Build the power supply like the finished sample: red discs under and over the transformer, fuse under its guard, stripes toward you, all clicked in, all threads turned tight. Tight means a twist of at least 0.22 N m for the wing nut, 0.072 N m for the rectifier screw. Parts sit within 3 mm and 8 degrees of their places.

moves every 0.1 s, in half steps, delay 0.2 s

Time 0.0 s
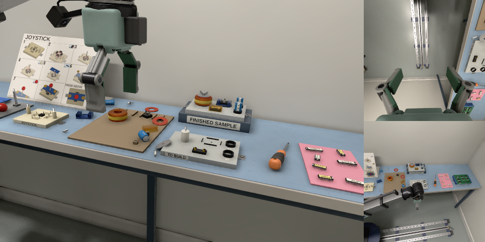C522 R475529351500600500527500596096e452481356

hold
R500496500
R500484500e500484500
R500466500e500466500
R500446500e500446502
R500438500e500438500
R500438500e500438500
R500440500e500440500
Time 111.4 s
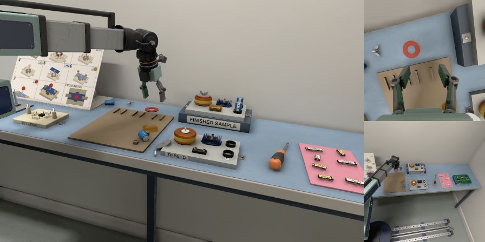C522 R475573503514595527589500455066e450517469

R493514524
hold
hold
hold
hold
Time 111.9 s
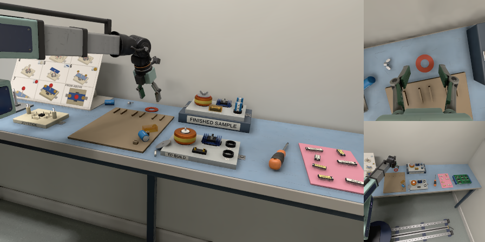C522 R471577514516593533590500457066e445522477

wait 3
R506522506
R508542514
R512558520
R512558520
R508544514
R506528510
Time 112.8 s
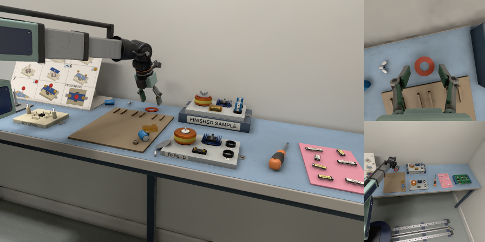C522 R472583516516593534590500457066e447527478

hold
hold
hold
R500500500502500500485
hold
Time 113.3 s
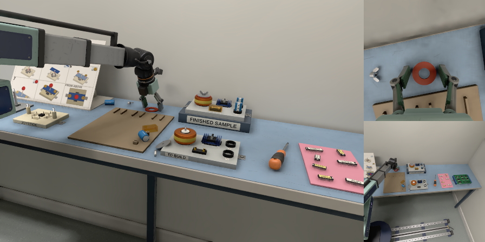C522 R473589518516593534590500457066e448532481

hold
hold
R500502500
R500496500
R500488500
R500486500
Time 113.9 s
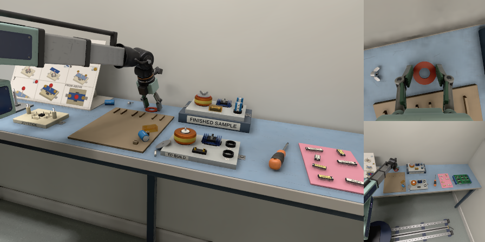C522 R473588518516592534590500457053e448532480

hold
hold
hold
R502470496
R506440488
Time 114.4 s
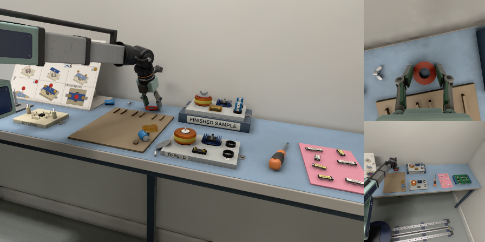C522 R473587518516593534590500457053e448530480

R517416460
R530416431
R542430403
R551448385
R555464375
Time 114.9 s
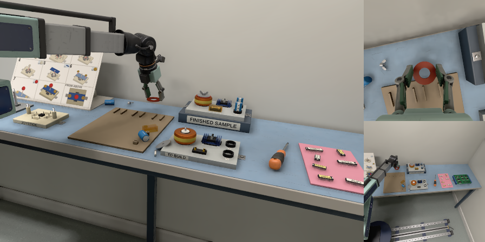C522 R477573511516592534590500457053e450520475

R557476371
R557484369
R557488369
R557494367
R559496369
